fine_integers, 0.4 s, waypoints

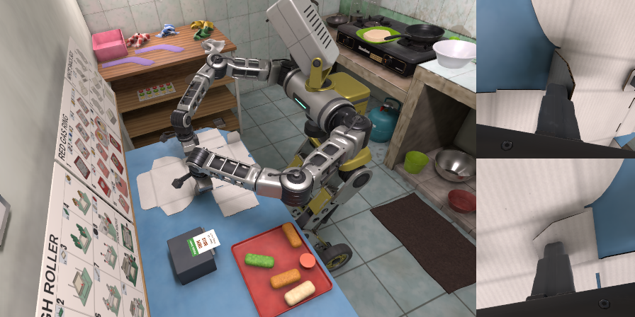R 533 -133 22, 1 0 -100, 0 -100 0, 0. L 533 62 63, 0 -38 -92, 0 -92 38, 0. Base. Camera 598 784 832, -20 -70 -68, -93 35 -9
53342,-13310,2184,31368,-36,80,0,53305,6154,6320,27470,7,32,0,0,0,0

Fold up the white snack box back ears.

53268,-13249,1692,31408,-6,0,0,53356,2025,4875,29574,1,-19,0,-4,12,4
